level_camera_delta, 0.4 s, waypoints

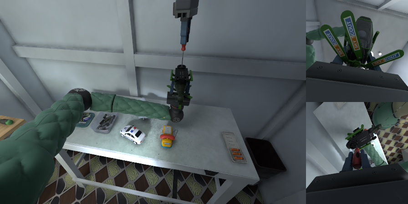R 120 117 510, 6 100 -2, -46 1 -89, 22. L 124 286 488, -1 -100 0, -99 1 15, 57. Base. Head 9 39. Camera 685, 0 64 77, 100 0 0

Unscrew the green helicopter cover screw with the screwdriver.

R498501499507608498479 L500500500500500500490 B500500500
